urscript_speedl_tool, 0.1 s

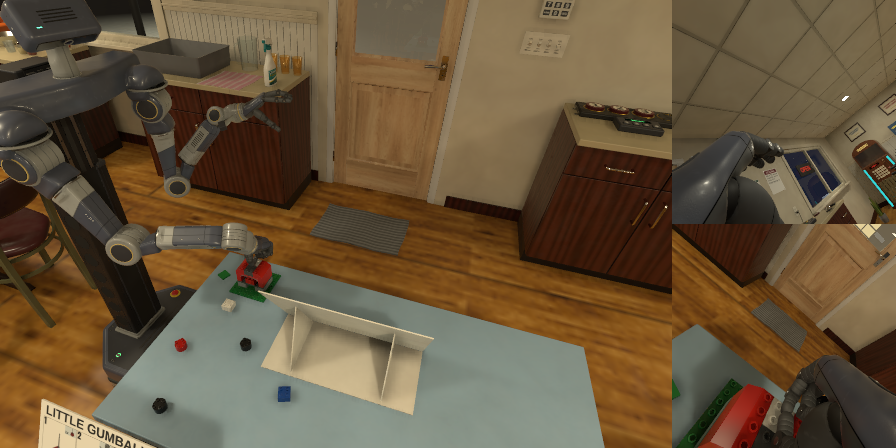R -238 870 904, 2 100 1, 29 -1 96, 0, tips 18 40 103, 20 52 103, 7 44 72, -10 40 64, -21 39 57. L -172 507 1266, 92 37 -7, -37 93 3, 96, tips 15 12 123, 21 -106 124, 4 -106 125, -13 -107 122, -28 -104 102. Base. Camera 955, 2 61 79, 100 -3 0

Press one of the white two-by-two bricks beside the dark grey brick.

speedl(in_tool([-0.001, -0.001, -0.046, 0.00, 0.00, 0.00]), a=5) # right
rq_move(254) # right
set_thumb([-0.004, -0.018, 0.013]) # right
set_index([-0.004, 0.017, 0.014]) # right
set_middle([0.000, 0.000, 0.000]) # right
set_ring([0.000, 0.000, 0.000]) # right
set_little([-0.003, 0.001, -0.010]) # right
speedl(in_tool([0.000, 0.000, 0.000, 0.00, 0.00, 0.00]), a=5) # left
rq_move(0) # left
set_thumb([0.000, 0.000, 0.000]) # left
set_index([0.000, 0.000, 0.000]) # left
set_middle([0.000, 0.000, 0.000]) # left
set_ring([0.000, 0.000, 0.000]) # left
set_little([0.000, 0.000, 0.000]) # left
set_base([0.000, 0.000, 0.00])
